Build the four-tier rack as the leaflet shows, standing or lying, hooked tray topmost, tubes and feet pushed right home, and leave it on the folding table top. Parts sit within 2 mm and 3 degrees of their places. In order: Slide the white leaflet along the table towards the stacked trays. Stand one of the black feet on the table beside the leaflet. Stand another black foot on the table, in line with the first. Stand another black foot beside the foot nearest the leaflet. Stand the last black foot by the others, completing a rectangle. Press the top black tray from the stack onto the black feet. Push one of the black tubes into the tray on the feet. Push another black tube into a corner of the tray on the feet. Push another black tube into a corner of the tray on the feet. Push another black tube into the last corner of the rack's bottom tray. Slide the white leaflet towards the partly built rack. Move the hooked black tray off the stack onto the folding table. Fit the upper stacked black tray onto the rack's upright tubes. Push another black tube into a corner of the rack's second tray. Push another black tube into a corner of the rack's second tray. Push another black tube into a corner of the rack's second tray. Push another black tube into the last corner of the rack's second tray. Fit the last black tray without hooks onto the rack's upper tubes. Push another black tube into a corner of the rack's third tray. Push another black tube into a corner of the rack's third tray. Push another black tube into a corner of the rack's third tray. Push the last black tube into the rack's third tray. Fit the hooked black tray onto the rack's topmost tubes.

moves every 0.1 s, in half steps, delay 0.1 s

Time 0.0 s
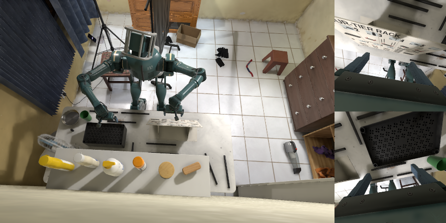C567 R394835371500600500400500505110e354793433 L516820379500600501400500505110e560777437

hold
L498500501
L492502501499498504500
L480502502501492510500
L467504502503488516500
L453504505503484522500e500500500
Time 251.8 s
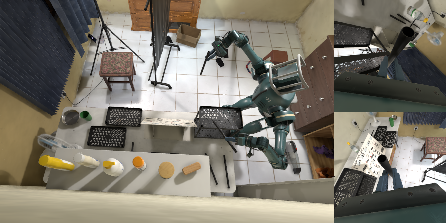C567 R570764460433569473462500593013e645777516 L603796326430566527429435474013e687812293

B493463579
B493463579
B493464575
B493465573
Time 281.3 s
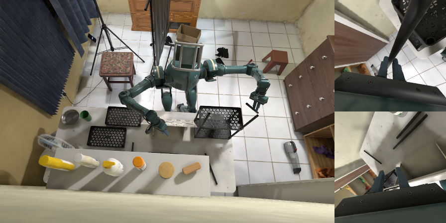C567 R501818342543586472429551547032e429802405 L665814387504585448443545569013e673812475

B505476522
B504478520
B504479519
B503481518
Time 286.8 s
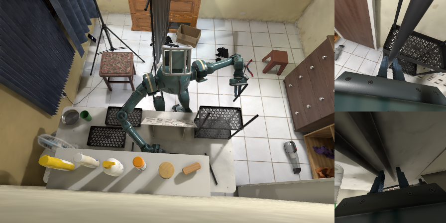C567 R499893321564577496506500600032e420830379 L632804409507565424400500491013e648818504

hold
hold
hold
hold
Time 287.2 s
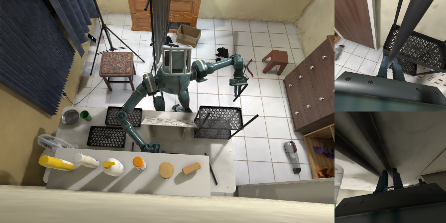C567 R499893321564577496506500600014e420830379 L632804409507565424400500491013e648818504

R500494500
R500484500
R500482500
hold
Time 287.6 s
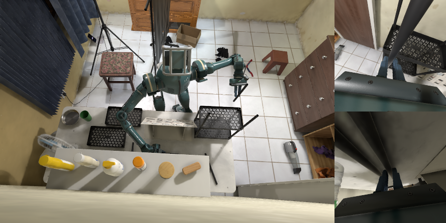C567 R499891321564576496506500600013e419829379 L632804409507565424400500491013e648818504

hold
R500500500
hold
R500486500 L496494495
R500458500 L486484490
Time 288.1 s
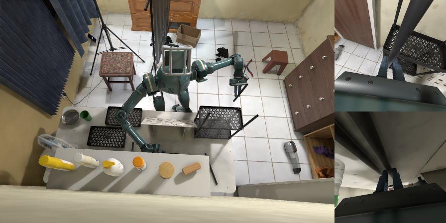C567 R499890321564577496506500600013e419829379 L632804409507565424400500491013e648818504

R499438503496496501500 L477476482
R501434508489488506500 L471472476
R502426514482480508500 L465470471
R505414522478476509500 L463472470
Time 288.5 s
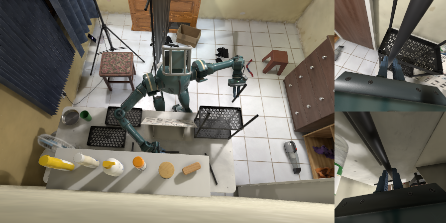C567 R499877322562578495500506600013e417824380 L627798405507565424400500491013e650814496

R504406526477476507500 L463474470
R505402528475476508500e489462510 L462476468e503466451
R506402530476474510500e496458506 L462478468
R506402530476474510500 L462478468
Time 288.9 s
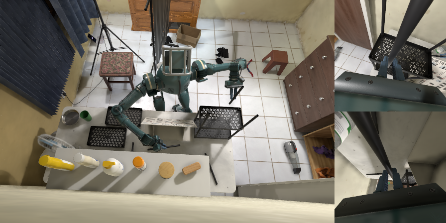C567 R501856328558581491481524595013e414817383 L618793398507565424400500491013e651807484

R506402530476474510500 L462482466498502501500
R506402530476474510500 L459484465
R506402532476474510500 L459488465
R506402532476474510500 L459490465
